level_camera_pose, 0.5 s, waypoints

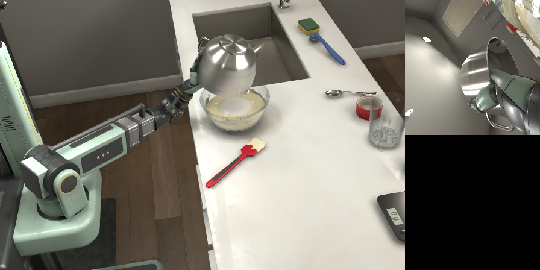R -86 872 1455, 8 -98 19, 100 7 -5, 0, tips 15 44 123, 17 59 124, 4 59 124, -12 56 118. Camera 1150, -6 64 77, 100 9 0
R479718614508402519600507495000t500500500i500500500m500500500r500500500

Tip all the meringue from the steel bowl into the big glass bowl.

R478711614506402519600505495000t498526486i503479491m500495498r500498499
